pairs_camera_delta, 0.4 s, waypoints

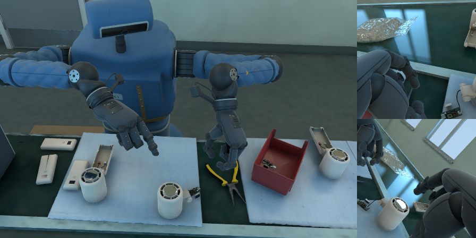R -99 72 701, 27 89 38, 65 12 -75, 62, tips 17 -7 124, 28 99 125, 6 44 75, -13 40 67. L 95 112 736, -37 83 41, -63 -55 55, 9, tips 18 -28 108, 26 -64 109, 6 -44 75, -13 -40 66. Camera 1418, 2 -76 -65

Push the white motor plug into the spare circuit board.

done
